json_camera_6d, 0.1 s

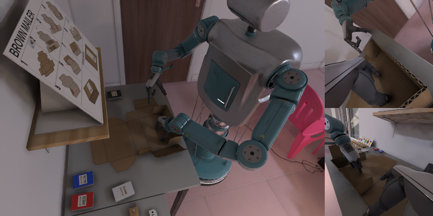R -29 -56 1066, 27 89 38, -75 44 -50, 69, tips 15 -11 123, 15 103 125, 6 43 76. L -14 126 979, -32 70 63, 37 71 -60, 36, tips 13 -11 124, 15 -81 125, 6 -43 73. Base. Camera 822, 9 -67 -73
{"right": {"position": [-0.029, -0.056, 1.066], "rotation": [0.606, 0.149, -0.782, -0.749, 0.439, -0.496], "gripper": 0.069, "thumb": [0.015, -0.011, 0.123], "index": [0.015, 0.103, 0.125], "middle": [0.006, 0.043, 0.076]}, "left": {"position": [-0.014, 0.126, 0.979], "rotation": [0.872, -0.035, 0.488, 0.366, 0.709, -0.603], "gripper": 0.036, "thumb": [0.013, -0.011, 0.124], "index": [0.015, -0.081, 0.125], "middle": [0.006, -0.043, 0.073]}, "base": [0.000, 0.000, 0.000]}

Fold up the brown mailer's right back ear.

{"right": {"position": [-0.030, -0.055, 1.066], "rotation": [0.605, 0.149, -0.782, -0.749, 0.440, -0.495], "gripper": 0.071, "thumb": [0.015, -0.012, 0.123], "index": [0.015, 0.105, 0.124], "middle": [0.006, 0.043, 0.074]}, "left": {"position": [-0.013, 0.137, 0.986], "rotation": [0.877, -0.043, 0.479, 0.364, 0.709, -0.603], "gripper": 0.042, "thumb": [0.015, -0.009, 0.124], "index": [0.015, -0.086, 0.125], "middle": [0.006, -0.043, 0.072]}, "base": [0.000, 0.000, 0.000]}
